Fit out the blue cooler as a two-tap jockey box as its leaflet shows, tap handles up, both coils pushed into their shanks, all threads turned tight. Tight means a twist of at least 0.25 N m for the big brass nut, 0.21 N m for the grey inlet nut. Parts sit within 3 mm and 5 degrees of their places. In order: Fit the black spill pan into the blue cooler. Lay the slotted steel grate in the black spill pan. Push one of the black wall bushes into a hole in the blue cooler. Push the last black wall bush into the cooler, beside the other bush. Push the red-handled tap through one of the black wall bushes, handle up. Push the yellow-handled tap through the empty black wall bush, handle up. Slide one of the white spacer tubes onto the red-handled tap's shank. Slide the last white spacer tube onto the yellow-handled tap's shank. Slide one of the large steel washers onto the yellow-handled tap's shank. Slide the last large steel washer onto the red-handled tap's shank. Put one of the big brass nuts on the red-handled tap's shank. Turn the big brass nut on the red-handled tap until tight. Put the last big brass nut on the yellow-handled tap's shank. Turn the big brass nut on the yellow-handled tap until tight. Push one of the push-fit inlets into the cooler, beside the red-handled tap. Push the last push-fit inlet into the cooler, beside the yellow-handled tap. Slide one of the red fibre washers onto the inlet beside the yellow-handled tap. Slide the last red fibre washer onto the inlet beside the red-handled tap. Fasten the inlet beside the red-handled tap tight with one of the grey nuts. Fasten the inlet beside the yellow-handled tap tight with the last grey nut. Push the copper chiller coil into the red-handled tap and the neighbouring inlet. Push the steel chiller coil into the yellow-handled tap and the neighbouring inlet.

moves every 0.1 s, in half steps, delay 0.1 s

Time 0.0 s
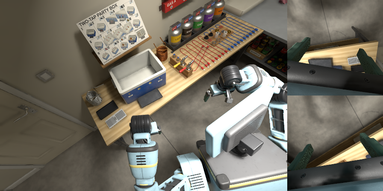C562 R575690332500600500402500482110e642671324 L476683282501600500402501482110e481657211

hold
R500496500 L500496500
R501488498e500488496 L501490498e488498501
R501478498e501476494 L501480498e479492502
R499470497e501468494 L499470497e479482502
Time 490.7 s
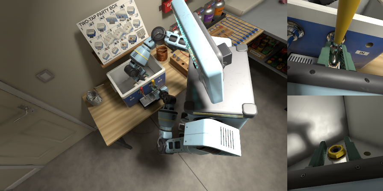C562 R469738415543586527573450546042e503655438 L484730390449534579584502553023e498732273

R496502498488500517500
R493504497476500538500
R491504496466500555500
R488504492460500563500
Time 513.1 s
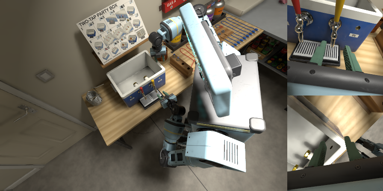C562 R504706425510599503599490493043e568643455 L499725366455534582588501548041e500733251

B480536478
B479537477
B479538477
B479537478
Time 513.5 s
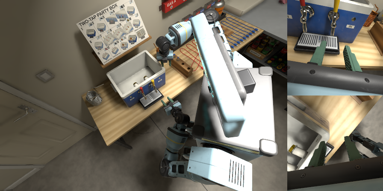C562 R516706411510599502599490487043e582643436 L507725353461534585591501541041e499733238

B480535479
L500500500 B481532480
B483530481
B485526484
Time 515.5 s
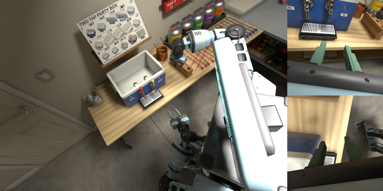C562 R536716421507600498570494429043e607652409 L516725332469534589595501532041e497733219

R519536612505556504503
R519536612504556506500
R517536611504556506500
R515536610505556504500
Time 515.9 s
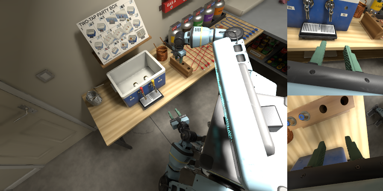C562 R540723442503600498539497408046e606655410 L516725332469534589595501532041e497733219

R514534608505556504500e456508504
R512528589505546504500e457506502
R508518563503532503500
R503510532501516503500
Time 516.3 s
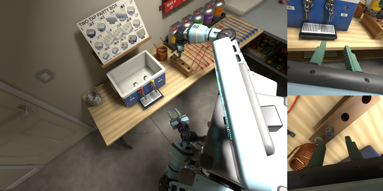C562 R543730463500600499504499400046e598657410 L516725332469534589595501532041e497733219

R499504511502504501500
hold
hold
hold
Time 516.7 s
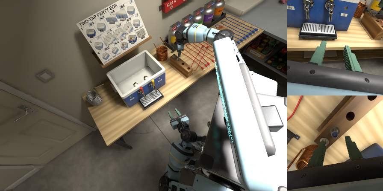C562 R543730463500600500504500400046e597657410 L516725332469534589595501532041e497733219

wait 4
R499528502500500500497
R499558502500502500494
R499566502
R499554502
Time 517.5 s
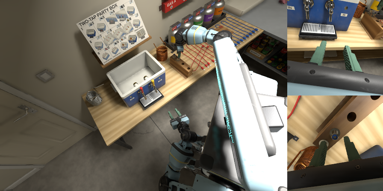C562 R543738463500600500503500400040e594661410 L516725332469534589595501532041e497733219

R500542500
R500532500
R500518500
R500508500500500500497
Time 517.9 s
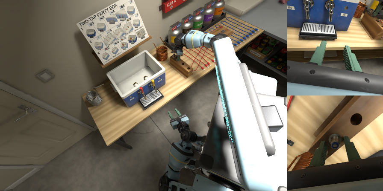C562 R543746463500600500503500400040e592665410 L516725332469534589595501532041e497733219

hold
R500500500500500500461
hold
hold
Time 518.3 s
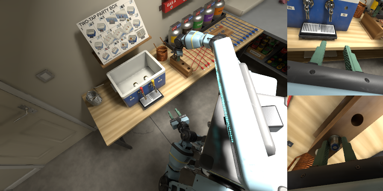C562 R543746463500600500503500400020e592665410 L516725332469534589595501532041e497733219

hold
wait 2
R500490500 L488472501497500488500
R500476500e504484502 L476442504495500473500
R500450500e513472501 L462414500491502461500
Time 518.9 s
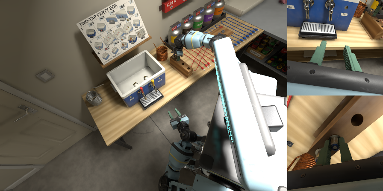C562 R543744463500600500503500400020e593663410 L513719333473539588594493532041e494731222

R499426497499498502500e522468501 L452406489488502455500
R492404494500488509500e538464500 L441414460484500458500
R483394488503476517500 L435442431481500465500
R474388479506462529500 L427462409480498471500e449456437
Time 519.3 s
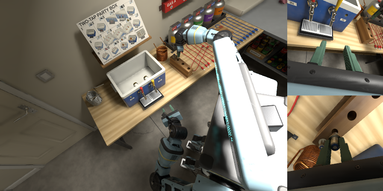C562 R542728463495600501510501400020e601656410 L503704327486553584590471533041e481720223

R463384474509450539500 L427472401480498477500e461458423
R459384470510446544500 L427482396480498482500e468460411
R456386467510446544500 L427490396480498482500e477460406
R449390457510448544500 L427492394479498484500e485458403
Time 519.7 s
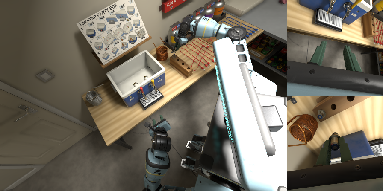C562 R532700456463593500546519413020e613654409 L485698303495568573583462540041e474711205

R439396441513452543500 L426494392480498486500e493458404
R428416426515462540500 L426498392480498486500e502460409
R423434414514472537500 L428498392480498486500e508460416
R419448408515478535500 L429496391480496486500e510456421
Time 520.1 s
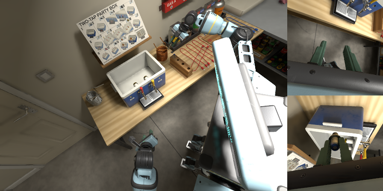C562 R520683443440580495559540430020e618654408 L471697283501577564580461546041e474702185

R420464406513486530500 L431498391480494486500e512458431
R418476401512490527500 L429498391479492488500
R416480400513494526500 L429496391481488489500
R416490400512498523500 L431498391481482489500
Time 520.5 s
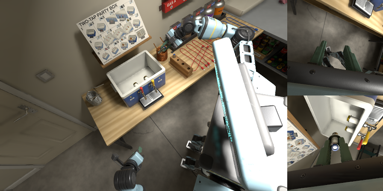C562 R502676423425565496555560442020e616654408 L455697260505585552573461556041e477694171

R416492400512500523500e460480506 L431496391483474490500e522442437
R418496401511502520500 L435498393484458493500e531438433
R420496400511502520500 L442498401486442496500
R422500401511504520500 L462502430492434503500
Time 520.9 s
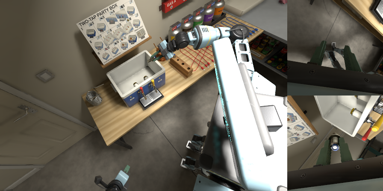C562 R484674402415553501545572447020e605649409 L440696237500591542554465577041e483682158

R421504404511504520500 L478504457496430509500
R423508408513506519500 L493502477499428513500
R422512405513510519500 L500502485500426513500
R421520404515512520500e372520477 L504502486502426514500
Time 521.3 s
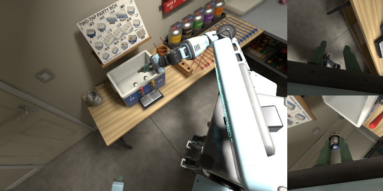C562 R465676378408539510530583454020e583649408 L437697228471590531503468595041e491673148

R423528410518516519500e368526466 L504504486502430514500
R428544417521522516500e362536450 L504502486503440512500
R434560424524528515500e358548431 L502502490503454508500
R445578442527534512500e367558415 L501500494501476503500
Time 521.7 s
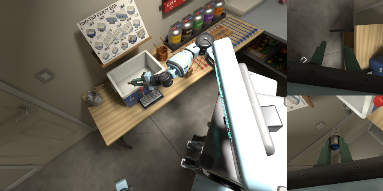C562 R450685360408525529513592464020e554657398 L437698225453587516465465587041e492671148

R460600458528540506500e379570403 L501502498500492500500
R476612476528546502500e400578397
R487618490529550500500e416586389
R495610498527548499500e437586392
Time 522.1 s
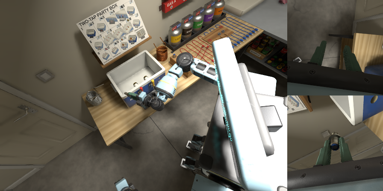C562 R443705354419515557502598479020e531673376 L437698225452587514462465585041e492673148

R498604499525544498500e454584393
R498592499521538497500
R498576499519532498500 L500498500
R502554501512524497500
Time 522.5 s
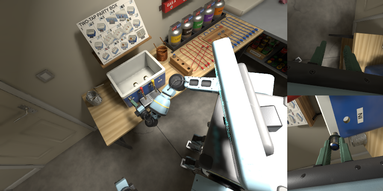C562 R442726352440503580499600495020e524690354 L437698225452587514462465585041e492673148

R503528503
R502506505503504499500
hold
hold
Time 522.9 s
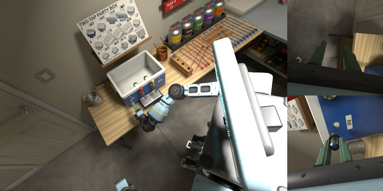C562 R442731352446500584499600500020e524693349 L437698225452587514462465585041e492673148

R499500502
hold
L500502500
hold
L500502500
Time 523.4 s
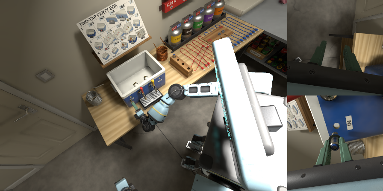C562 R442731353446500584500600500020e524693349 L437698225452587514462465585041e492672148

hold
hold
R516508507502494501500
R528514515502490501500
R520512524501492503500
